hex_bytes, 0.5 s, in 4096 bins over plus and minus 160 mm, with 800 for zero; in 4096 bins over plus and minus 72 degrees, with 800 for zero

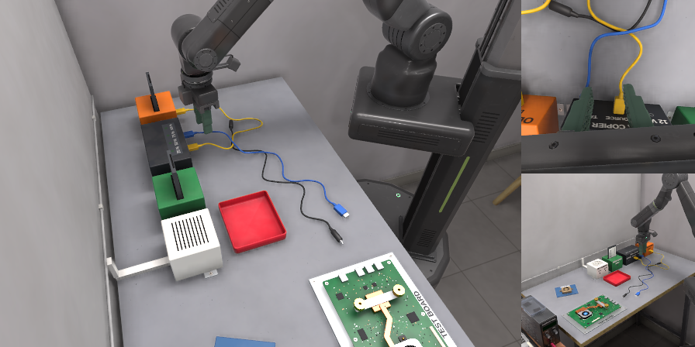R -143 599 753, 0 100 0, 49 0 -87, 35. Base. Camera 684, 0 72 70, 100 1 0

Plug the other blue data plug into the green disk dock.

A92D3A8677F88004BCAF2800800800
